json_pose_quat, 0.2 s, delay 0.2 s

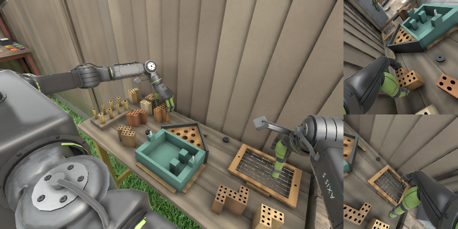R 473 -432 190, -1 -1 -100, 98 18 -2, 96, tips 15 -12 123, 21 106 124, 4 106 125, -13 107 122, -28 104 102. L 594 104 75, -1 0 -100, 2 100 0, 55, tips 15 -11 124, 24 -80 125, 6 -81 125, -10 -40 65, -22 -39 59. Base. Camera 35 -377 593, 63 48 -60, 61 -79 1
{"right": {"position": [0.473, -0.432, 0.190], "rotation": [0.003, -0.641, -0.768, 0.008], "gripper": 0.096, "thumb": [0.015, -0.012, 0.123], "index": [0.021, 0.106, 0.124], "middle": [0.004, 0.106, 0.125], "ring": [-0.013, 0.107, 0.122], "little": [-0.028, 0.104, 0.102]}, "left": {"position": [0.594, 0.104, 0.075], "rotation": [0.003, -0.013, -1.000, 0.002], "gripper": 0.055, "thumb": [0.015, -0.011, 0.124], "index": [0.024, -0.080, 0.125], "middle": [0.006, -0.081, 0.125], "ring": [-0.010, -0.040, 0.065], "little": [-0.022, -0.039, 0.059]}, "base": [0.000, 0.000, 0.000]}

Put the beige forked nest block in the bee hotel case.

{"left": {"position": [0.573, 0.083, 0.130], "rotation": [0.003, -0.149, -0.989, 0.001], "gripper": 0.039, "thumb": [0.017, -0.040, 0.118], "index": [0.022, -0.062, 0.122], "middle": [0.006, -0.066, 0.122], "ring": [-0.010, -0.040, 0.061], "little": [-0.021, -0.040, 0.055]}}
